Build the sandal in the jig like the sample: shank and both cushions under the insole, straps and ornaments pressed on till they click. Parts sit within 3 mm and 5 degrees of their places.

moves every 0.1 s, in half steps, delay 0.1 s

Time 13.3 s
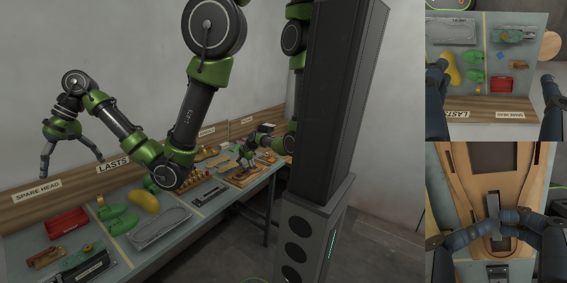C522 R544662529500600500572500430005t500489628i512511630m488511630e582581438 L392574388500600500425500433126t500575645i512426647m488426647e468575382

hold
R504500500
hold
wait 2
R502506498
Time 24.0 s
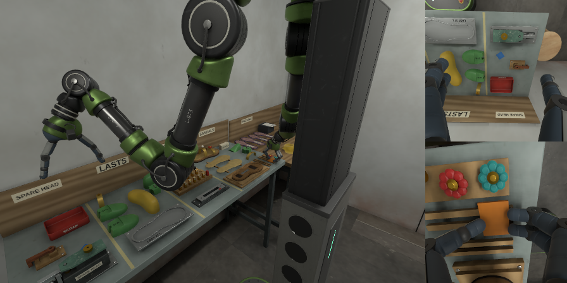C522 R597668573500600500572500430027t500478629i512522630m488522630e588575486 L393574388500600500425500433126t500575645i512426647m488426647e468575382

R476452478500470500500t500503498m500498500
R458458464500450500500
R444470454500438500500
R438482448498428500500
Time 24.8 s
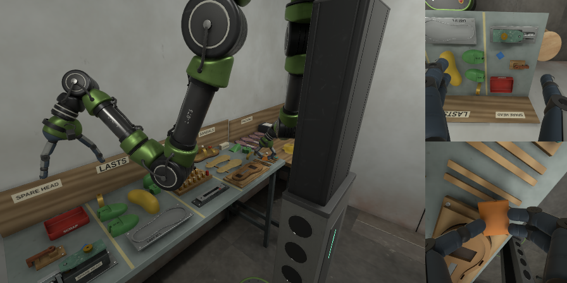C522 R579660559501600500600499496027t500478628i512522631m488522631e583578477 L393574388500600500425500433126t500575645i512426647m488426647e468575382

R440498448500422502500
R438498448500422500500
R438498448500424500500
R440502450498432500500
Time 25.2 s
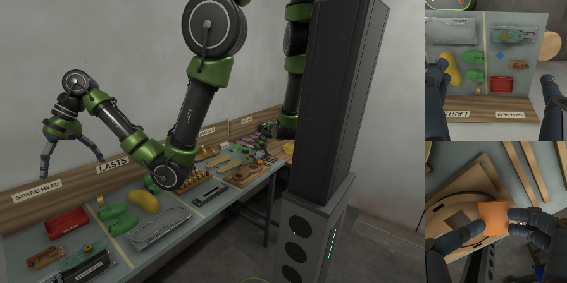C522 R568660551501600501590499543027t500478628i512522631m488522631e580579475 L393574388500600500425500433126t500575645i512426647m488426647e468575382

R446508452498440500500
R458516464498454500500
R470524474498466502500
R484518486500480502500
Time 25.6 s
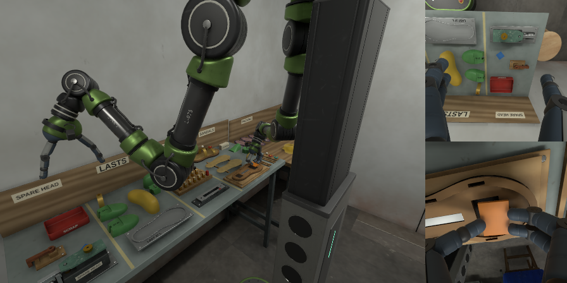C522 R559662544501600500573500569027t500478628i512522631m488522631e577579474 L392574388500600500425500433126t500575645i512426647m488426647e468575382

hold
R500502498500498500500
hold
hold
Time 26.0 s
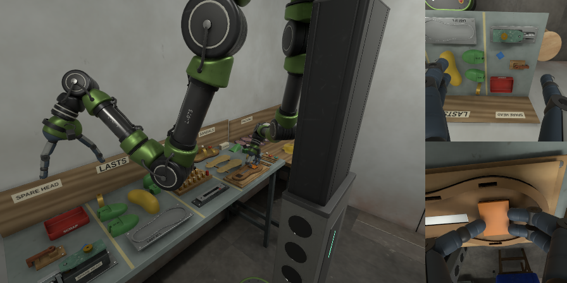C522 R558664543500600500570500572027t500478628i512522631m488522631e577579474 L393574388500600500425500433126t500575645i512426647m488426647e468575382

R504498500
R504500498
R504504498
R502506498
R502506498
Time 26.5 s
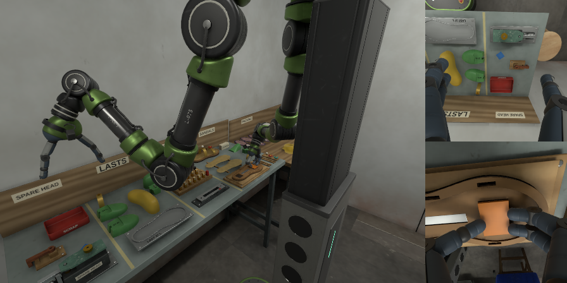C522 R559664543500600500570500572027t500478628i512522631m488522631e577579475 L393574388500600500425500433126t500575645i512426647m488426647e468575382

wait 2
Rt500502499
Rt500501500i500499500m500499500
Rt500499500i500501500m500501500
Rt500498500i500502500m500502500
Rt500496500i500504500m500504500
Rt500495500i500505500m500505500
Rt500491501i500507500m500506500
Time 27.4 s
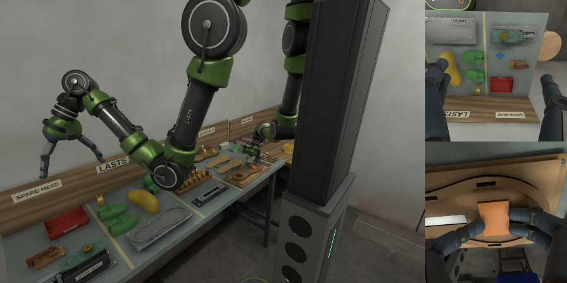C522 R559665543500600500570500572032t500476628i512525631m488525631e577579475 L393574388500600500425500433126t500575645i512426647m488426647e468575382

Rt500492501i500505500m500505500
Rt500495501
hold
R502496500t500496504i500504503m500505503
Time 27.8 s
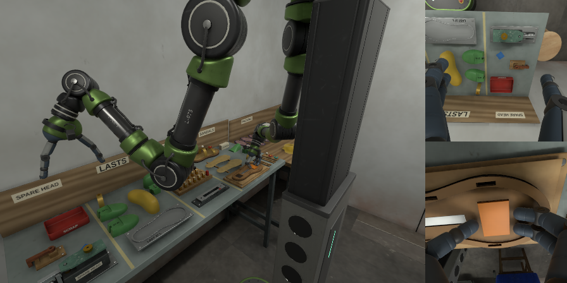C522 R559665543500600500570500572045t500468629i512530631m488530631e577579475 L393574388500600500425500433126t500575645i512426647m488426647e468575382

R502484500498500502500t500495506i500506505m500506505
R498472498496500504500
R486474484494500506500
R474486470494500508500
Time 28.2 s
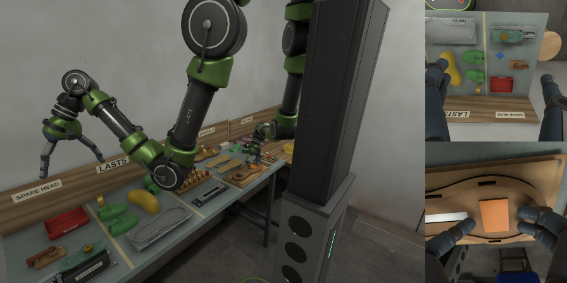C522 R558661542499600498570503571056t500463635i512536636m488536635e577579474 L393574388500600500425500433126t500575645i512426647m488426647e468575382

R470496464494500506500
R472500470496500504500
R482504480
R490510488
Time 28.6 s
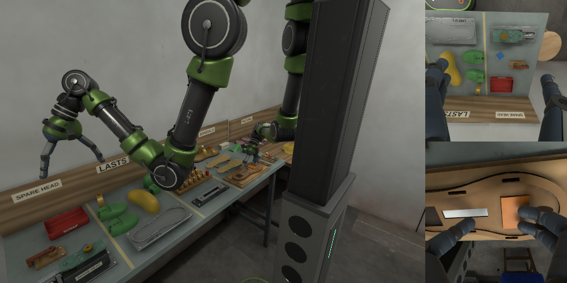C522 R553661537496600495570507571056t500463635i512536636m488536636e576580471 L393574388500600500425500433126t500575645i512426647m488426647e468575382

R498516496
R500520498
R500524498m500500501
R500530496
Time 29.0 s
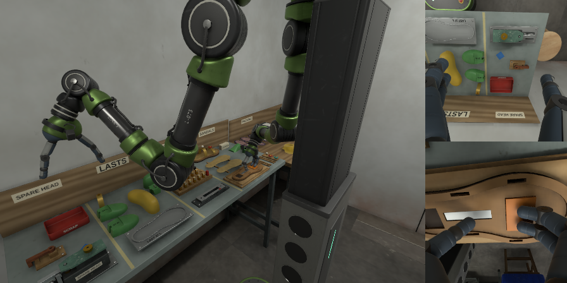C522 R553663537496600496570506571055t500463635i512535634m488535634e576579471 L393574388500600500425500434126t500575645i512426647m488426647e468575382

R500534496498500502500i500502503
R500536496m500502503
Ri500503504m500503504
R500532496
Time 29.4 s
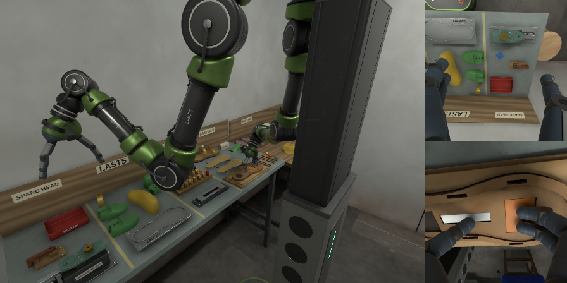C522 R553664537496600497570505571054t500463634i512534633m488534633e576579472 L393574387500600500425500434126t500575645i512426647m488426647e468575382

Ri500504505m500504505
hold
Ri500505506m500505506
Ri500506506m500506506
R500532494
Rt500501501i500507506m500507506
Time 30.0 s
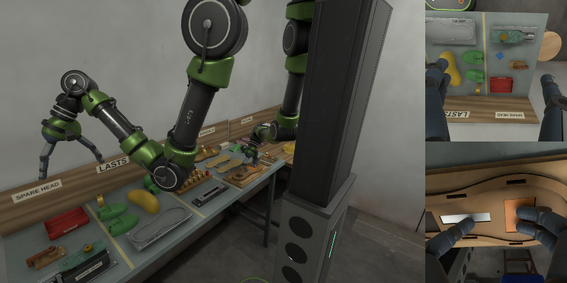C522 R553664537497600497570504571054t500462634i512534634m488534634e576579472 L393574387500600500425500434126t500575645i512426647m488426647e468575382

Ri500508506m500508506
Rm500508506
Ri500509507m500509507
hold
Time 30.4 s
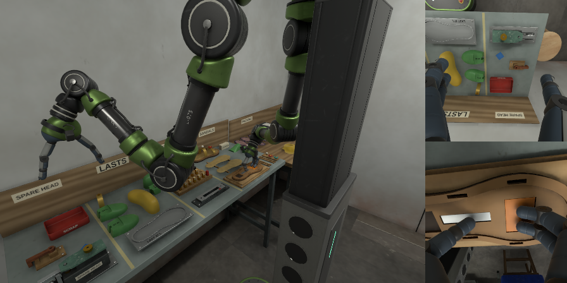C522 R553664537497600498570503571054t500463635i512534635m488534635e576579471 L393574387500600500425500433126t500575645i512426647m488426647e468575382

Rt500500501m500509507
Ri500510506m500510506
R502532496i500511506 L498498510t500496500i500504500m500504500
R502512496m500511505 L480498522500494500500t500488500i500512500m500512500
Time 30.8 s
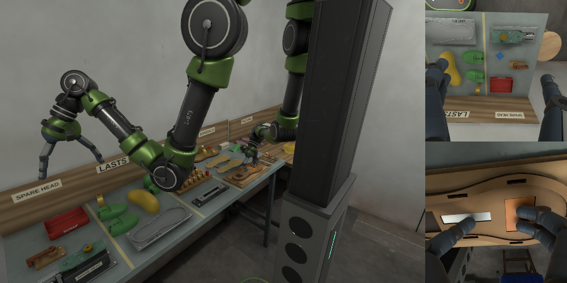C522 R553664537498600498570503571054t500463635i512534636m488534636e576579471 L392574387500600500425500433126t500574646i512427647m488427647e468575382

R502488496i500511505m500511506 L456502536500486500500t500488500i500512500m500512500
R502466498494502506500t500500499i500511504m500511504 L430512550500476500500t500489500i500511500m500511500
R504444500496504504500 L416530559498468500500t500489500i500511500m500511500
R504416498502512502500i500497497m500498497 L420564551498458500500t500489500i500511500m500511500
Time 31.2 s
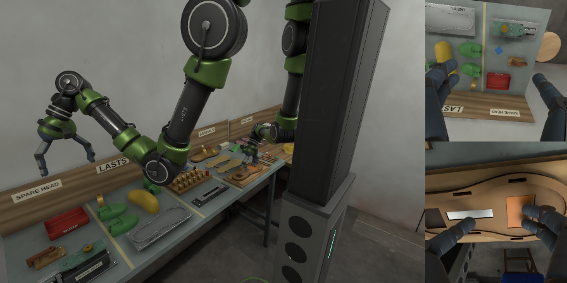C522 R552660537496600497571505571063t500463635i512544641m488544641e576580470 L384576394501600500432501427105t500562646i512440647m488440647e463573385

R502392494506522500500i500493496m500493496 L436600536500450502500t500489500i500511500m500511500
R502370494508538500500i500492496m500492496 L462630518500444502500t500489500i500511500m500511500
R500354494506552500500 L484646506500444502500t500489496i500511495m500511495
R502346496502560500500m500497499 L498648500500446502500t500489492i500511491m500511491
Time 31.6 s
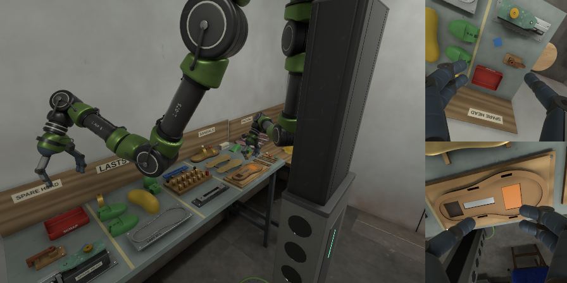C522 R552637537496600501583502555057t500463635i512537636m488537636e578581460 L373597400501600500461500408074t500547645i512455646m488455646e456569389

R502342498498566500500 L502642500500452502500t500488486i500513485m500513485
R502342500496568500500 L504622500500462502500t500490490i500508492m500508492
R500342500494572500500 L502600500500472502500t500491498i500505499m500505499
R502340502494572500500 L502562500t500499496i500501496m500501496
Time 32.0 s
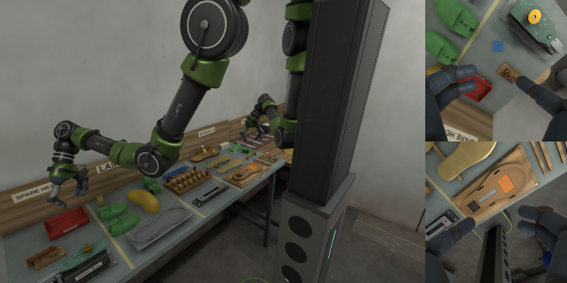C522 R553610537497600501598502518056t500463635i512537636m488536636e578581457 L373620401500600499486499401049t500533634i512467635m488467635e456569389

R504340506494572500500 Lt500496498i500503498m500503498
R512348526498570502500 Lt500485492i500512495m500512495
R520362550502568502500 Lt500500497i500501498m500501498
R531396576502558500500 Lt500494495i500505496m500505496
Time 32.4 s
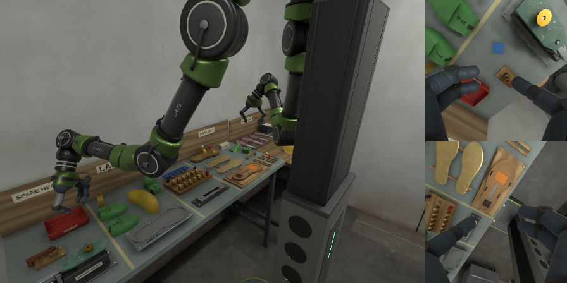C522 R554583541497600501597503475056t500463635i512537636m488536636e577580467 L373624400500600500488500401033t500524629i512474632m488474632e456569389

R537432590500548498500 Lt500508500i500495499m500495499
R537466586498536496500
R530484570496526496500
R520494542498514496500
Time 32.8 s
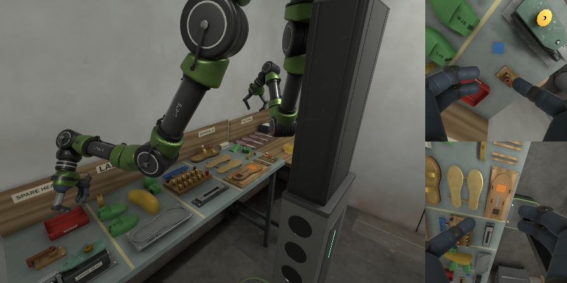C522 R560574556499600500587501451056t500463635i512537636m488536636e578576483 L373624401500600499488499401044t500531629i512470630m488470630e456569389

hold
L502500496
hold
hold
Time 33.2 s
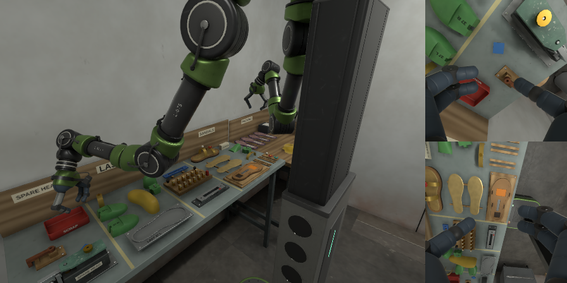C522 R561574558500600500586500449056t500463635i512537636m488536636e578575485 L373624401500600500488500401045t500532629i512470630m488470630e456569389

hold
R502506500e498506502 L502506500e496504502
R502518500e500518502 L502518498e496516502
R502534498e500534502 L502534498e496532502
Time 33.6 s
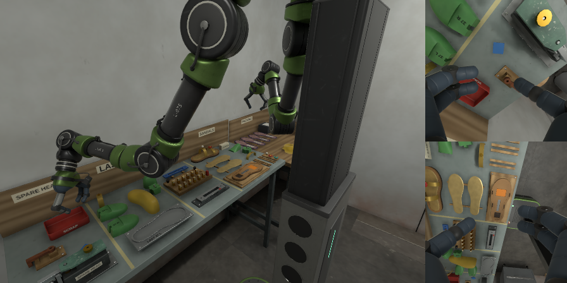C522 R561575558500600500586500449056t500463635i512537636m488536636e578576485 L373625401500600499488499401045t500532629i512470630m488470630e456570389

R502550498e500546498 L502548498e496544502
R500562498e500554494 L502560498e496548502
R500560498e500552496 L500558498e496548502
R502554498e500550498 L500554498e496548502
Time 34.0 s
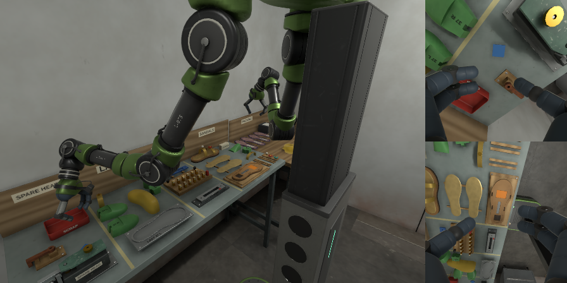C522 R561585558500600500586500449056t500463635i512537636m488536636e578585484 L373635401500600499488499401045t500532629i512470630m488470630e456578389

R502548498e500550502 L500548498e496548502
R502548498e500550502 L502548498e496548502
R502548498e498550502 L502548498e496548502
R502546498e500548502 L502548500e496548502
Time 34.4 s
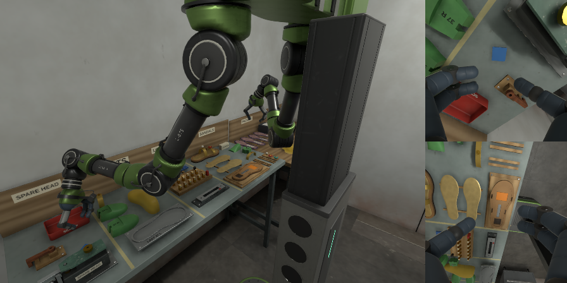C522 R561594558500600500586500449056t500463635i512537636m488536636e578594484 L373644401500600499488499401045t500532629i512470630m488470630e456587389

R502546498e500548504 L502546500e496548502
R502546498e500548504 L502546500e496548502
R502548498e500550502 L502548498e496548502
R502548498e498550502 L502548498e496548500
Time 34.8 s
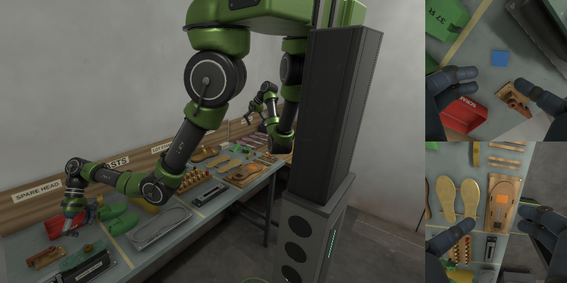C522 R561602558500600500586500449056t500463635i512537636m488536636e578603484 L373652401500600499488499401045t500532629i512470630m488470630e456596389

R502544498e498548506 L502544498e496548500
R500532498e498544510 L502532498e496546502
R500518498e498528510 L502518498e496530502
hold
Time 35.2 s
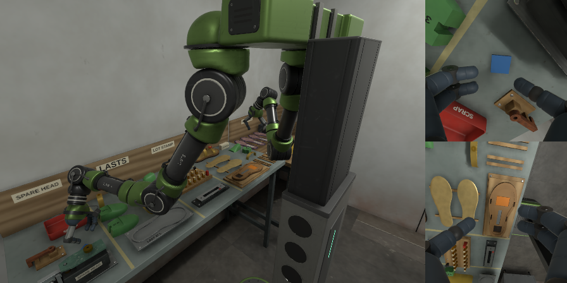C522 R561609558500600500586500449056t500463635i512537636m488536636e578611485 L373659401500600499488499401045t500532629i512470630m488470630e456604389

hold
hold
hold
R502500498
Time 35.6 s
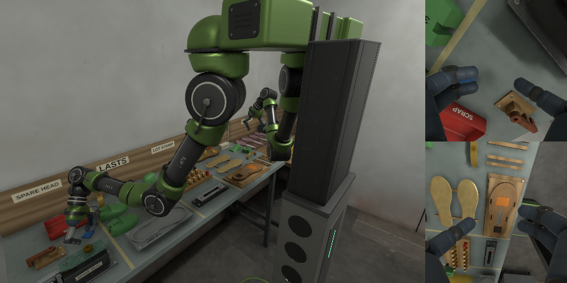C522 R561609558500600500586500449056t500463635i512537636m488536636e578611485 L373659401500600499488499401045t500532629i512470630m488470630e456604389

L500500500
L494500514500502500500
L488500530500508500500
L480498550502516500500
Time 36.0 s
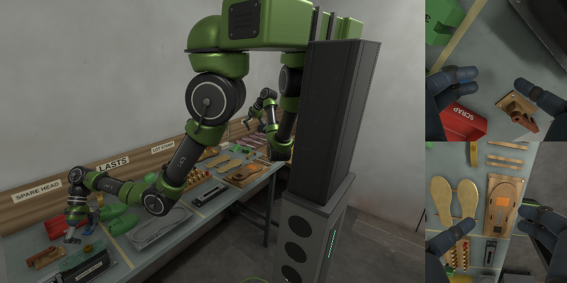C522 R561609558500600500586500449056t500463635i512537636m488536636e578611485 L372659403500600499487499401045t500532629i512470630m488470630e455603390

L476500562502522500500
L474500564502522500500
L478502556500518500500
L484500538500512500500
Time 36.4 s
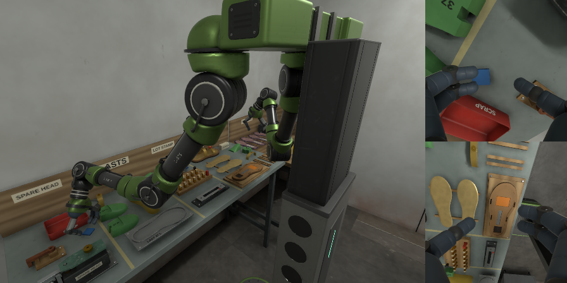C522 R561609558500600500586500449056t500463635i512537636m488536636e578611485 L367659414500600500475500403045t500532629i512470630m488470630e451599395

hold
hold
hold
L500500500502516500500
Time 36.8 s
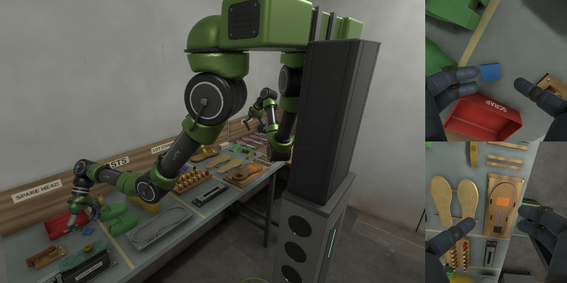C522 R561609558500600500586500449056t500463635i512537636m488536636e578611485 L366659416500600500472500404045t500532629i512470630m488470630e450598397

L498500502502534500500
L496500504500556500500
L496498504500570502500
L494498506500582502500
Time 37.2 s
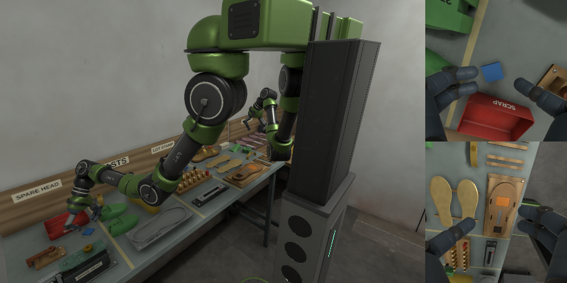C522 R561609558500600500586500449056t500463635i512537636m488536636e578611485 L366659417501600500446500416045t500532629i512470630m488470630e453601395

L496500506500590500500
L494500504500594500500
L494498504502594502500
L494498504502588502500
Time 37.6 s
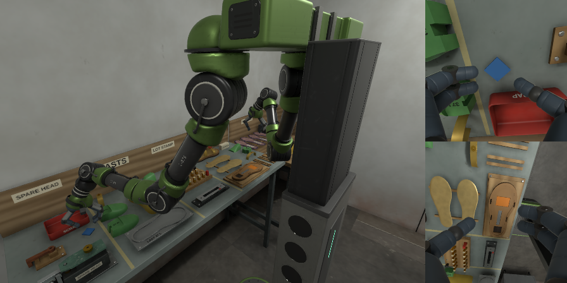C522 R561609558500600500586500449056t500463635i512537636m488536636e578611485 L364659418501600500409501458045t500532629i512470630m488470630e459605391

L496500504502582502500
L494500504500570500500
L496502502500556500500
L498500502500536502500
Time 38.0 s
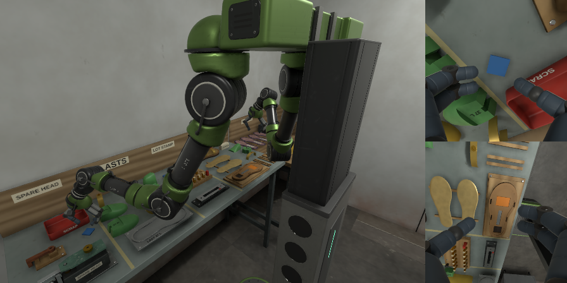C522 R561609558500600500586500449056t500463635i512537636m488536636e578611485 L363660420501600500400501501045t500532629i512470630m488470630e461607388

L500500500
hold
hold
hold
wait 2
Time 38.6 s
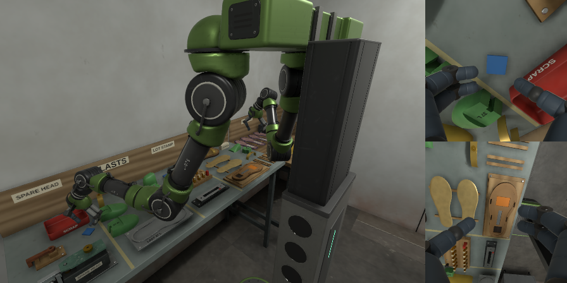C522 R561609558500600500586500449056t500463635i512537636m488536636e578611485 L363660420500600500400500509045t500532629i512470630m488470630e462607387

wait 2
L504528500
L504554500
L504568500
L502558498
L502536498
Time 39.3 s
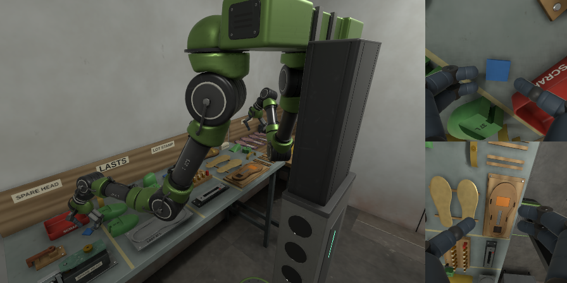C522 R561609558500600500586500449056t500463635i512537636m488536636e578611485 L364669420500600500400500509045t500532629i512470630m488470630e462607388

hold
hold
Lt500496500i500504500m500504500
Li500505500m500505500
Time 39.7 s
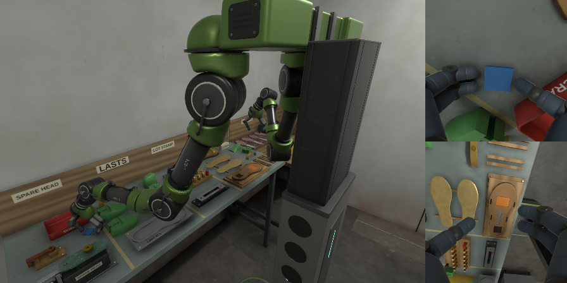C522 R561609558500600500586500449056t500463635i512537636m488536636e578611485 L364672420500600500400500509045t500532629i512470630m488470630e462607387

Lt500496500
Lt500496500i500505500m500505500
Lt500496500i500505500m500505500
Lt500496500i500505500m500505500
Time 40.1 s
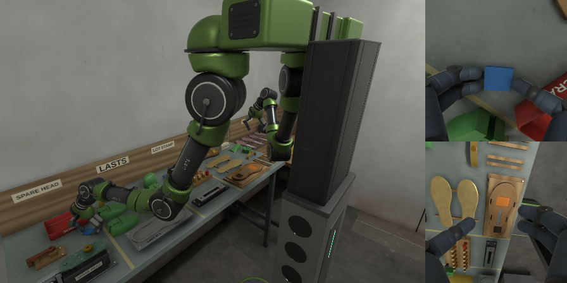C522 R561609558500600500586500449056t500463635i512537636m488536636e578611485 L364672420500600500400500509035t500527629i512475630m488475630e462607387

Lt500496500i500505500m500505500
Lt500499500i500501500m500501500
Lt500498499i500501499m500501499
L500500498500500498500t500497499i500501499m500501499
Lt500496499i500503499m500503499
Lt500496499
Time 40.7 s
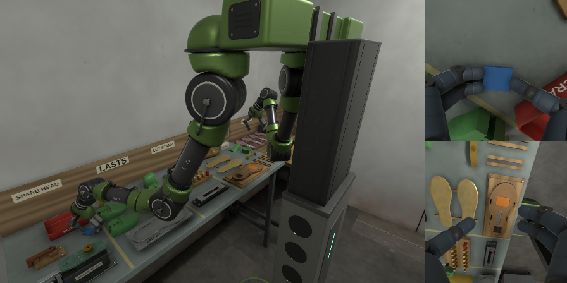C522 R561609558500600500586500449056t500463635i512537636m488536636e578611485 L364672420500600500400500509030t500525629i512478630m488478630e461607388

L502500500
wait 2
L502486498
L500470498
L500444498
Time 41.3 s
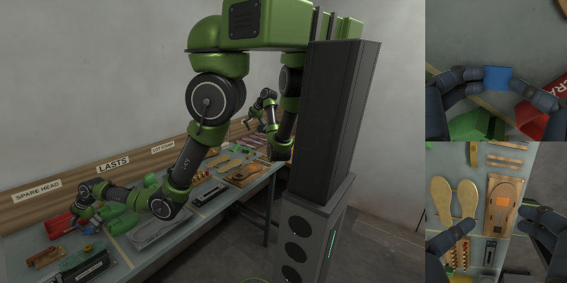C522 R561609558500600500586500449056t500463635i512537636m488536636e578611485 L364671420501600500400501509026t500522628i512479630m488479630e462607388

L502420500t500498500i500502500m500502500
L512396506500504500500t500498502i500502501m500502501
L530384514500508500500t500497502i500504501m500504501
L562394534500510500500t500496501i500504501m500504501
